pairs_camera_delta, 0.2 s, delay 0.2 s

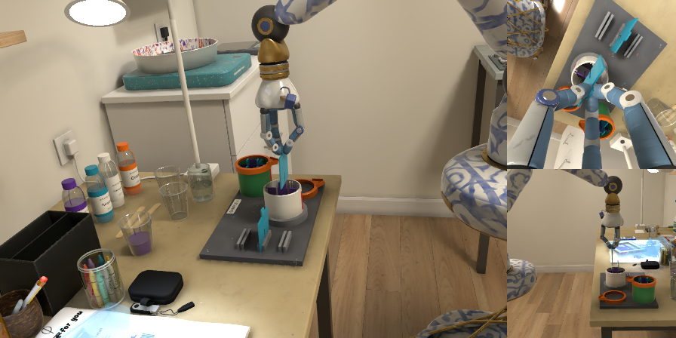R 59 -45 982, 10 94 33, -96 0 29, 0, tips 0 -9 146, 5 4 145, -6 4 145. Camera 566, -11 -90 -41

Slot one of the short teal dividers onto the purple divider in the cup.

position x=+5 y=-6 z=+27 rotation rx=-1.5 ry=+0.4 rz=-0.4 grip=+8 thumb thumb_x=+0 thumb_y=+16 thumb_z=-9 index index_x=-18 index_y=-13 index_z=-14 middle middle_x=+18 middle_y=-11 middle_z=-13
